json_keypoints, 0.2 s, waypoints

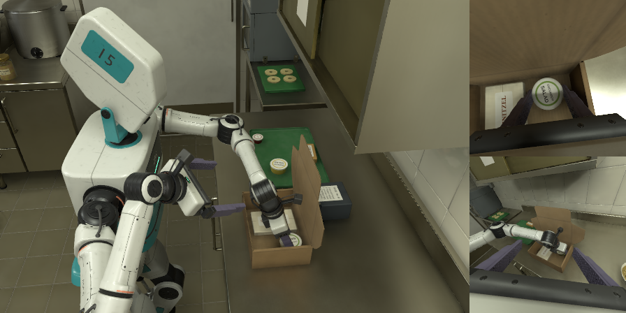R 356 -155 1234, 60 61 -52, 54 -78 -31, 128. L 560 -29 875, 38 5 -93, 13 -99 0, 70. Base. Camera 399 -917 1916, -2 79 -61, 100 2 0
{"right": {"points": [284.5, -228.9, 1296.4, 316.2, -97.2, 1257.5, 395.7, -213.1, 1211.3]}, "left": {"points": [515.2, -35.5, 985.7, 566.2, -74.0, 874.6, 554.3, 15.6, 874.8]}, "base": [0.0, 0.0, 0.000]}

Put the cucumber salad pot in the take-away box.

{"right": {"points": [284.5, -229.0, 1296.3, 316.3, -97.2, 1257.4, 395.8, -213.2, 1211.1]}, "left": {"points": [515.2, -35.3, 985.7, 566.9, -79.4, 874.6, 553.6, 21.0, 874.8]}, "base": [-0.3, 0.0, 0.000]}
